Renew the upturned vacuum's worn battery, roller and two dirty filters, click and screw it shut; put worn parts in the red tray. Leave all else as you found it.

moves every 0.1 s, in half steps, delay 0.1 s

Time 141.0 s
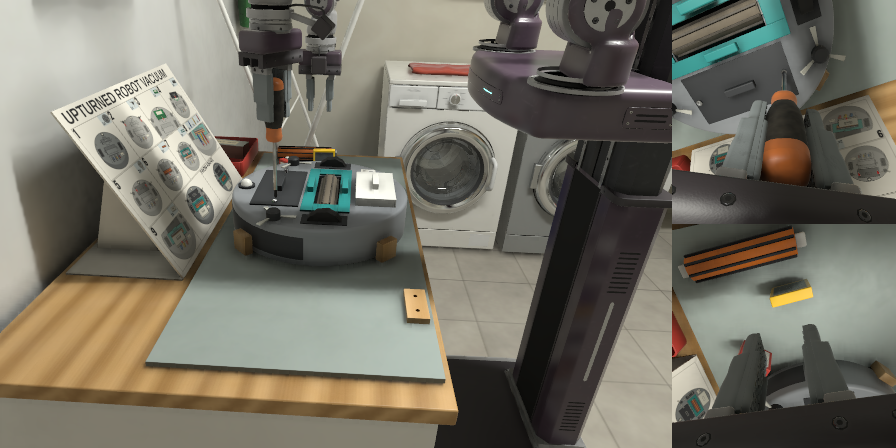C527 R493574532501600500600499495032e537462528 L477555442501600500464500407030e533457435

L503498501500382500500
L501498502500382500500
L501498502500382500500
L501498502501382502500
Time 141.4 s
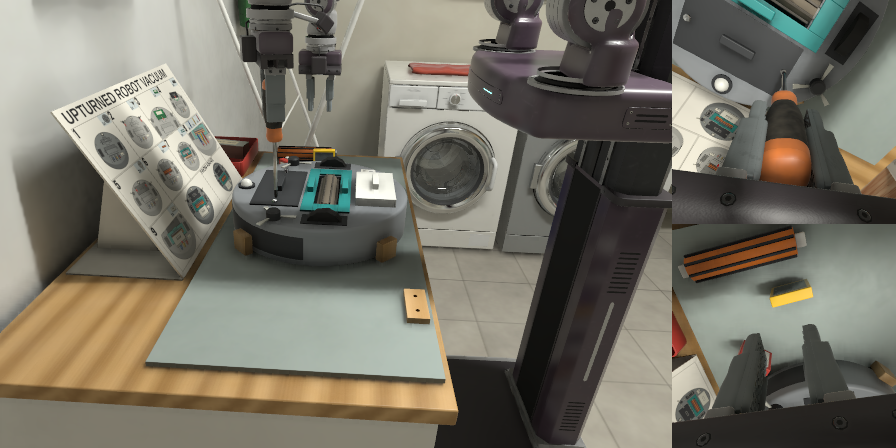C527 R493574532501600500600499495032e537462528 L477555442501600500548499413030e533457435

L503498501501382502500
L502496499500382500500
L500496500500382500500
L500498500501382502500
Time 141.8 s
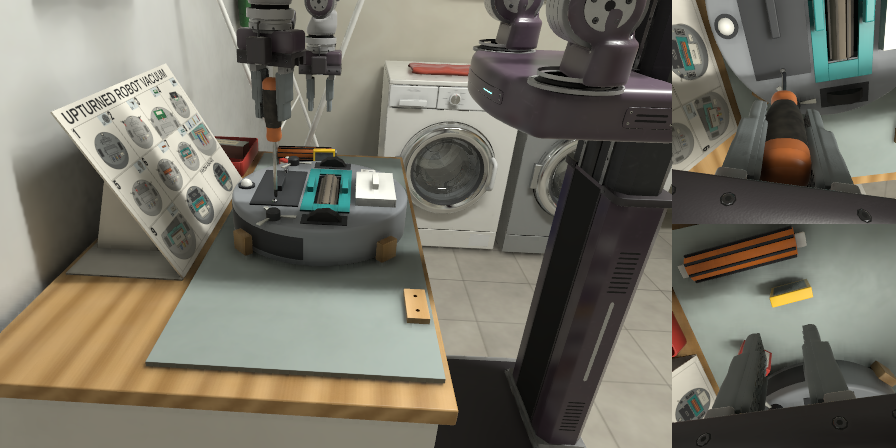C527 R493574532501600500600499495032e537462528 L477555442501600500600499492030e533457435

L500498500501382502500
L502498499500382500500
L502498499500382500500
L502498499500382500500
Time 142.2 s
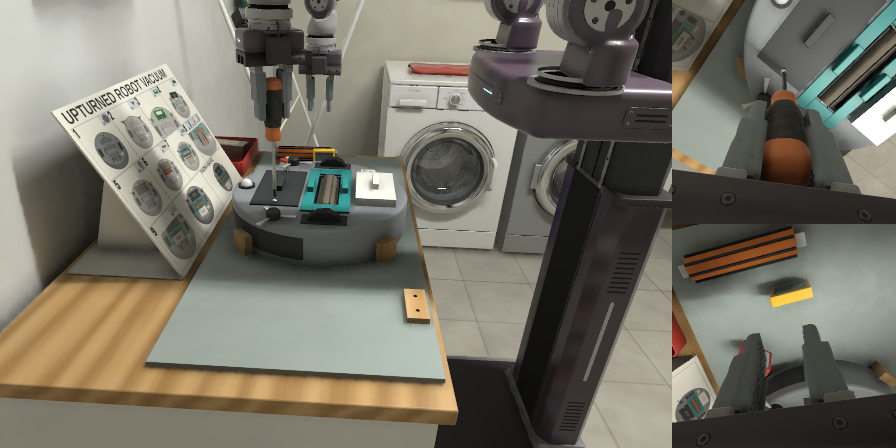C527 R493574532501600500600499495032e537462528 L477555442500600500577500564030e533457435

L501500497500390500500
L502506499500430500500
L502514499500482500500
L503510501500540500500
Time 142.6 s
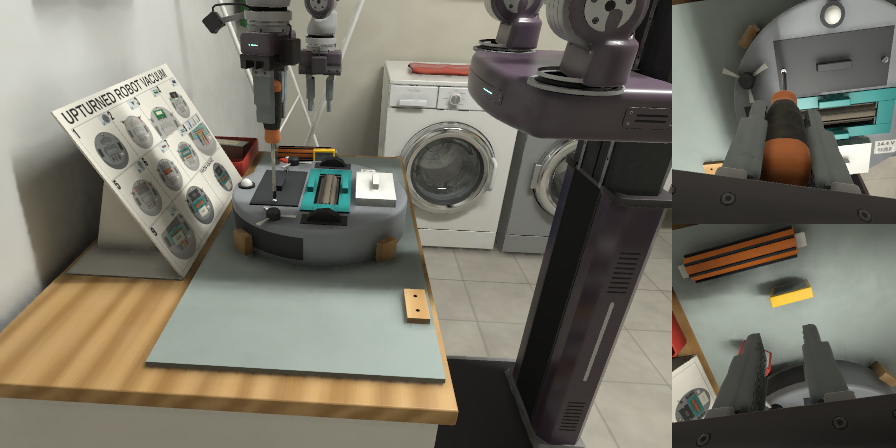C527 R493574532501600500600499495032e537462528 L476556442501600500536500593030e532458435

L503504501500586500500
L503502501500606500500
L504502500500610500500
L504502500500612500500
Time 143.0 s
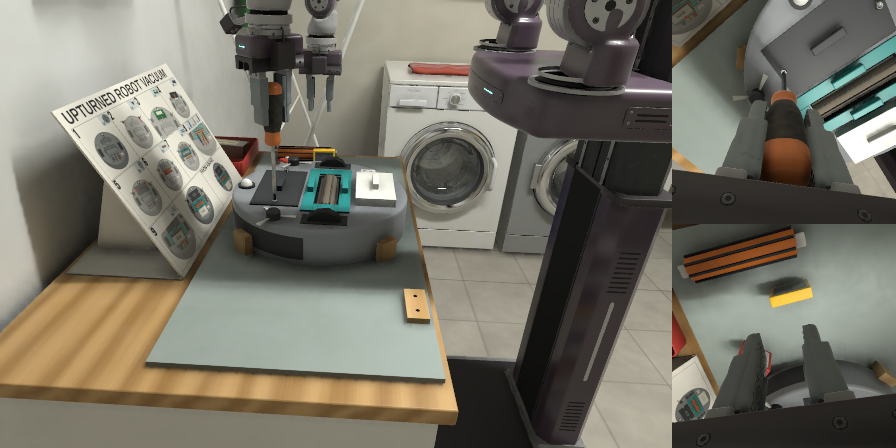C527 R493574532501600500600499495032e537462528 L477557442500600500587500549030e532458435

L504502500500612500500
L504502500500612500500
L504502500500612500500
L504502500500612500500
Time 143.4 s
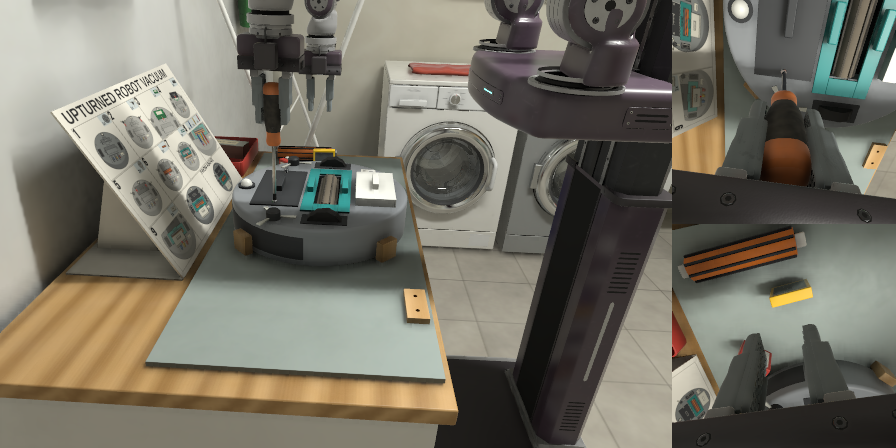C527 R493574532501600500600499495032e537462528 L477557442500600500595500469030e533458435

L504502500499610498500
L504502500499610498500
L503502498499612498500
L503502498499612498500
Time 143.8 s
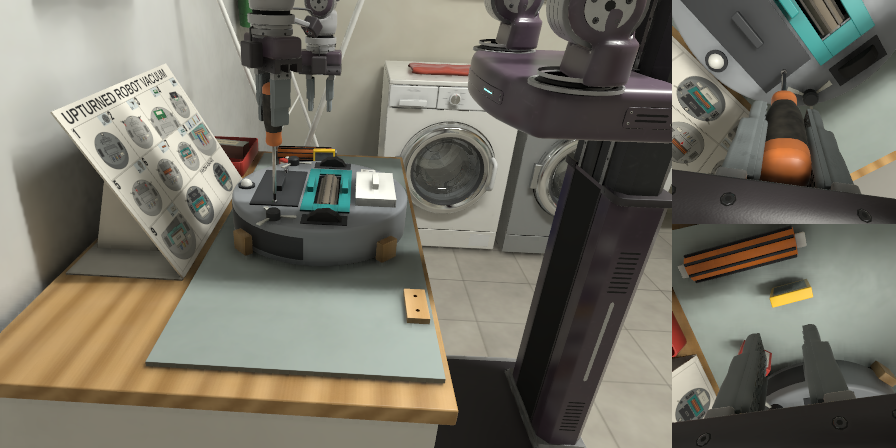C527 R493574532501600500600499495032e537462528 L477557442500600499543500409030e533458435

L503502498499610498500
L503502498499612498500
L503502498500604500500
L503502498500566500500
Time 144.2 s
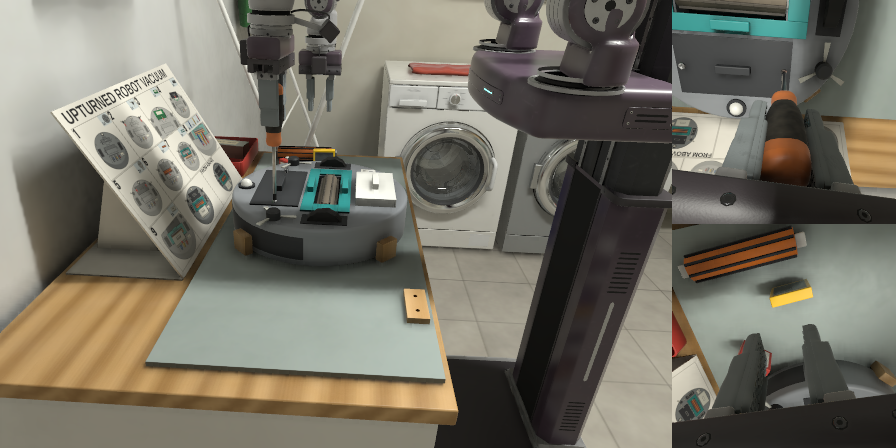C527 R493574532501600500600499495032e537462528 L477557442500600500465500406030e533458435

L504502500499526498500
hold
hold
L503492498
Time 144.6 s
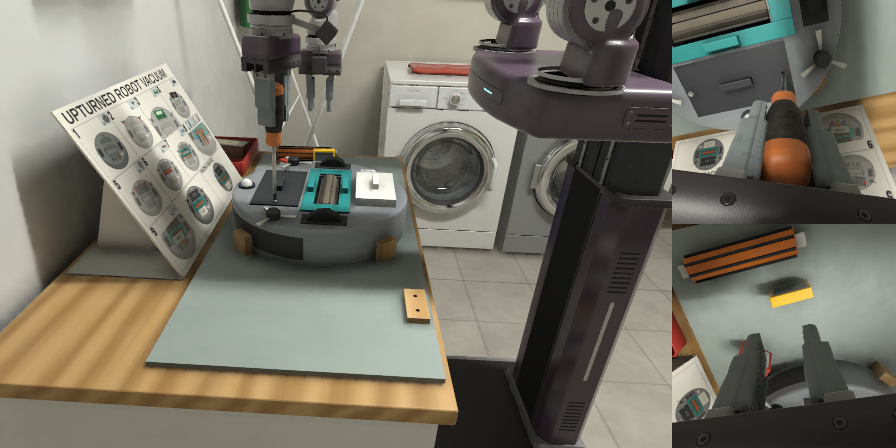C527 R493574532501600500600499495032e537462528 L477557442500600500455499411030e533458435

L503486498502492499500
L504486500502454499500
L503492501500414500500
L501496502500394500500
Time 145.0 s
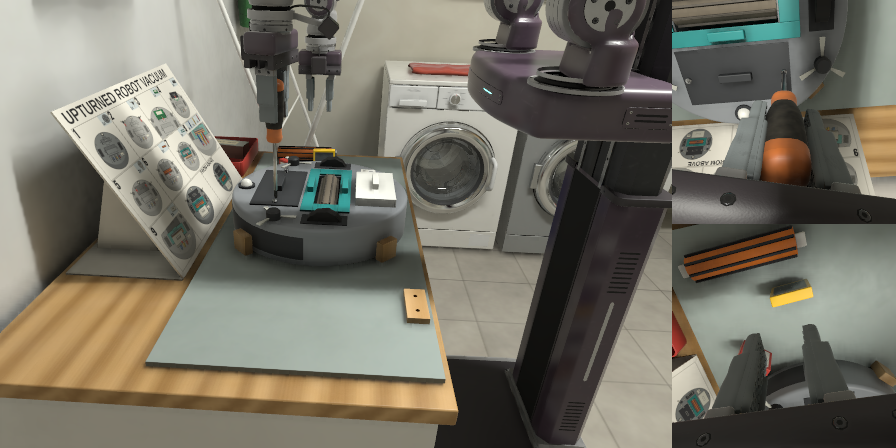C527 R493574532501600500600499495032e537462528 L478555442500600500486500401030e533457435

L501498502500392500500
L501498502500392500500
L501498502501390502500
L501498502501390502500
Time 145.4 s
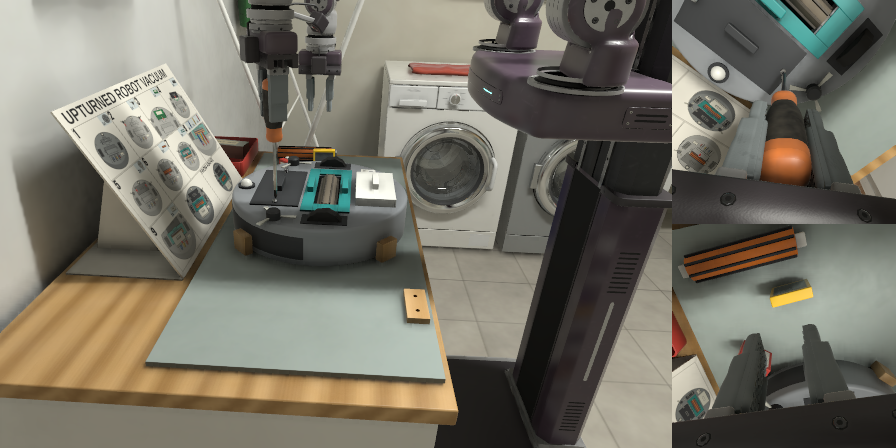C527 R493574532501600500600499495032e537462528 L477555442500600500562499422030e533457435

L502498499502390499500
L500496500502390499500
L500498500500392500500
L502498499500392500500
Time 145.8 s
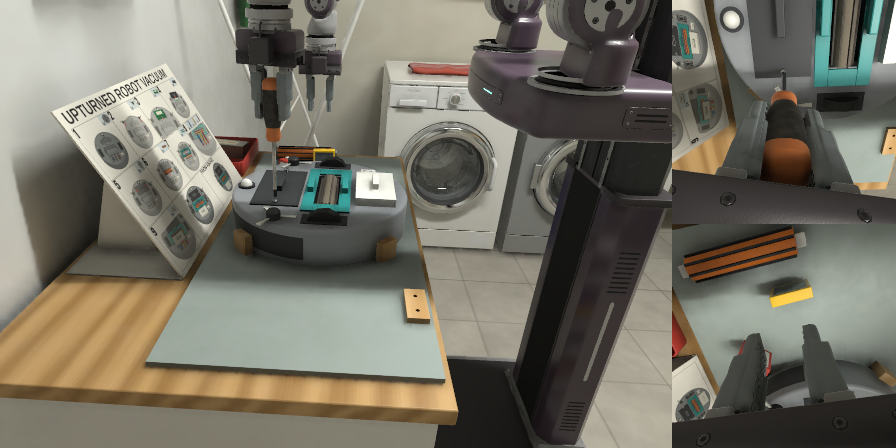C527 R493574532501600500600499495032e537462528 L477555442501600500600499491030e533457435

L502498499500390500500
L502498499500390500500
L502498499498390501500
L502498499498390501500
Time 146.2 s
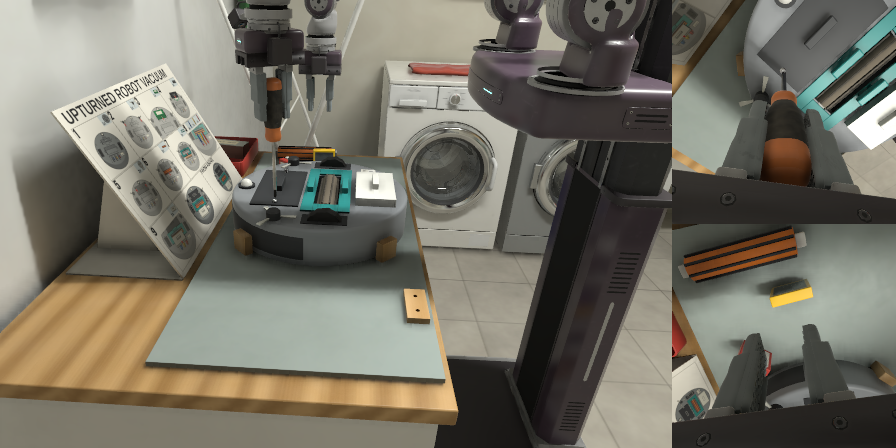C527 R493574532501600500600499495032e537462528 L477555442501600500574500567030e533457435

L502500499501398502500
L502506499501436502500
L502512499500484500500
L503510501500546500500
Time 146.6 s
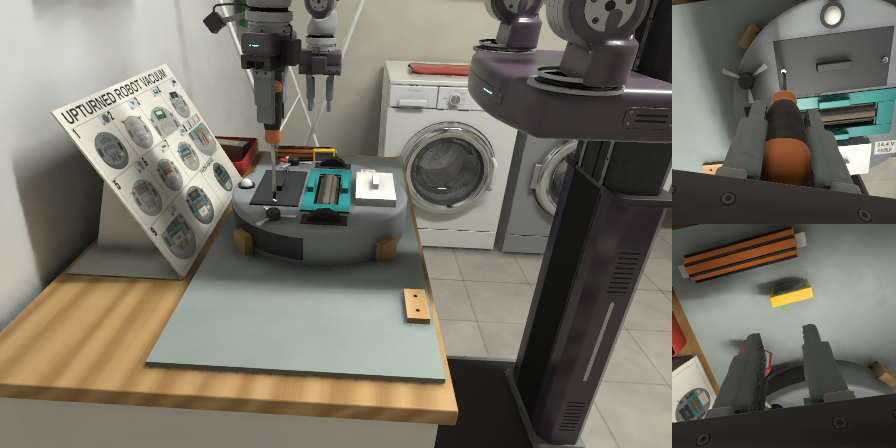C527 R493574532501600500600499495032e537462528 L477557442500600500536500593030e532458435

L503504501500594500500
L503502501500616500500
L503502501500620500500
L504502500500622500500
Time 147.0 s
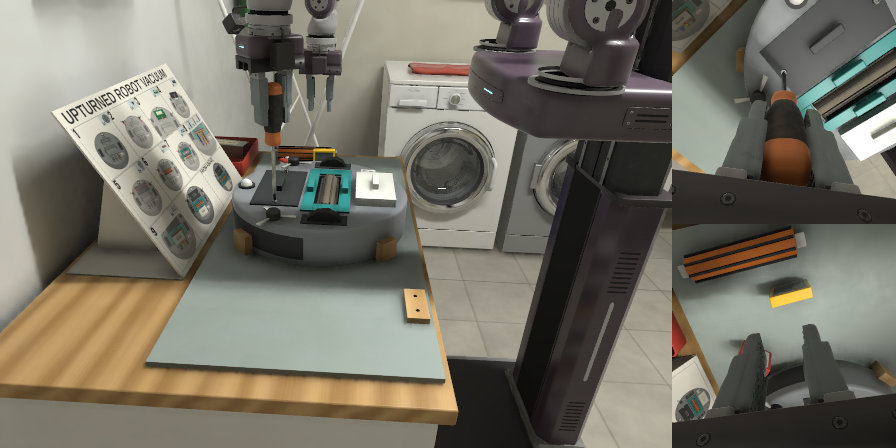C527 R493574532501600500600499495032e537462528 L477557442500600500591500542030e532458435

L504502500500622500500
L504502500500622500500
L504502500500622500500
L504502500500622500500
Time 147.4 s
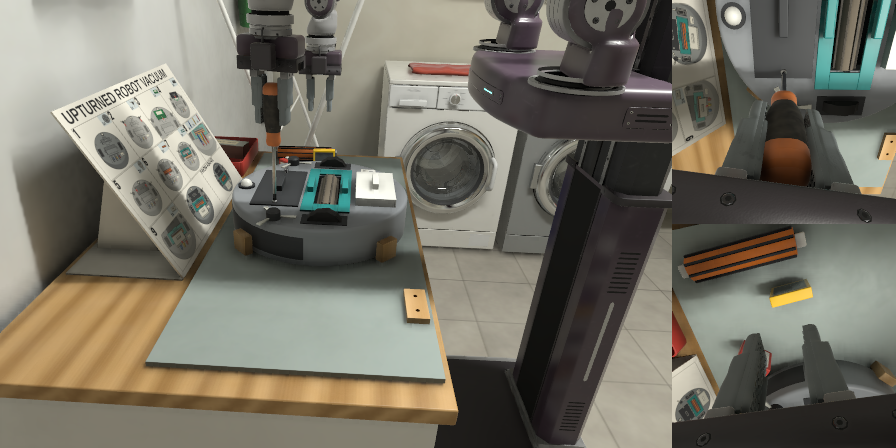C527 R493574532501600500600499495032e537462528 L477557442500600500590500455030e533458435

L504502500500620500500
L504502500499622498500
L503502498499622498500
L503502498499622498500
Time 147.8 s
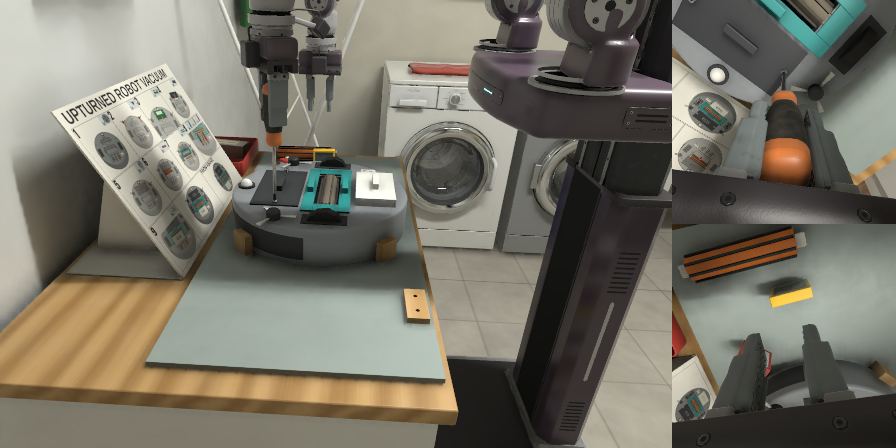C527 R493574532501600500600499495032e537462528 L477557442500600500522500402030e533458435

L503502498499622498500
L503502498500622500500
L503502498500622500500
L503502498499622498500
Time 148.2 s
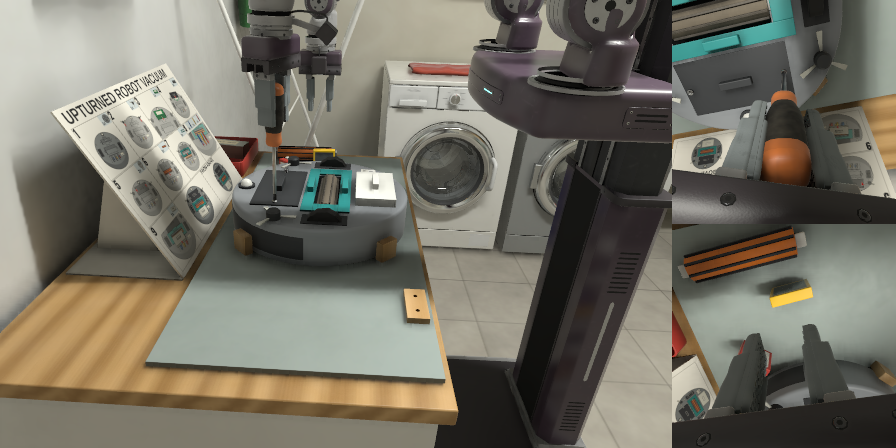C527 R493574532501600500600499495032e537462528 L477557442500600500438500421030e533458435

L502502499499614498500
L502502499499572498500
L504502500500528500500
hold
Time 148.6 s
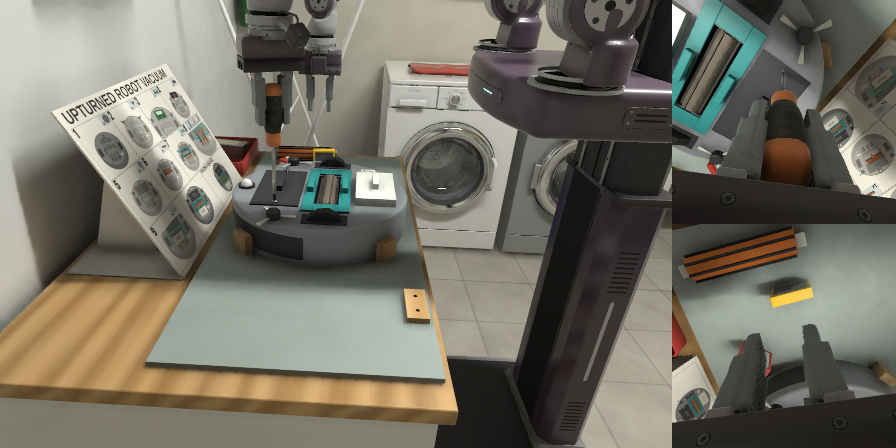C527 R493574532501600500600499495032e537462528 L477557442500600500406500465030e532458435

hold
L502502499499548498500
L502502499499594498500
L502502499499612498500
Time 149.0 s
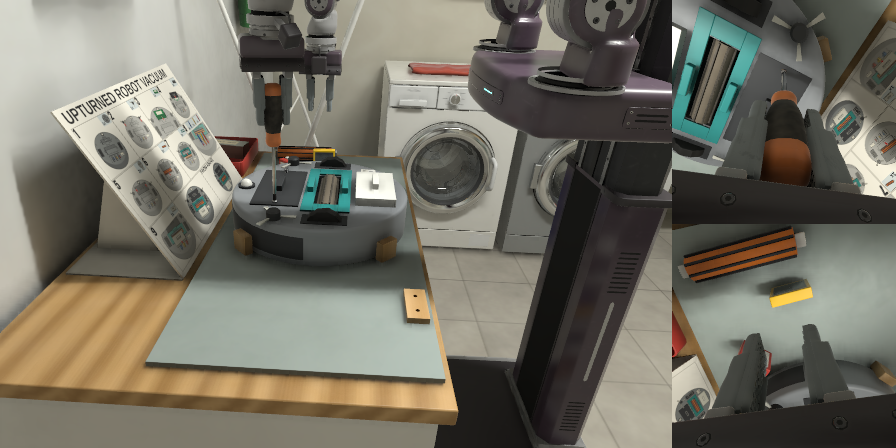C527 R493574532501600500600499495032e537462528 L477557442500600500400500497030e532458435

L502502499500606500500
L503502498500570500500
hold
hold
